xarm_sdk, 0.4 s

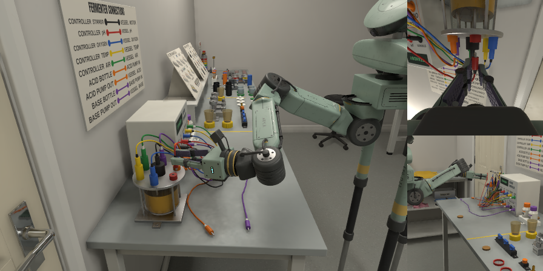R 825 312 192, 92 -38 -13, 38 93 -2, 13. Base. Camera 692 969 528, 9 -92 -37, -100 -8 -4
arm.set_servo_cartesian([824.8, 311.9, 192.3, -172.6, 82.5, 165.1])
arm.set_gripper_position(91)
base.move(0.0, 0.0, 0.0)

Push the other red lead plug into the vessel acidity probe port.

arm.set_servo_cartesian([836.6, 307.0, 187.5, -176.1, 82.2, 161.7])
arm.set_gripper_position(0)
base.move(-0.1, 0.0, 0.0)
